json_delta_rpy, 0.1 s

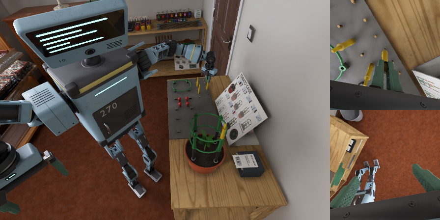R 374 -375 558, 3 0 -100, 0 -100 0, 110. L 145 754 116, 0 0 -100, 100 0 0, 7. Base. Camera 730 -242 973, -53 45 -72, 71 70 -9

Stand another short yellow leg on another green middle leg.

{"left": {"position": {"x": 6.8, "y": -12.1, "z": 16.4}, "grip": 0.00}}
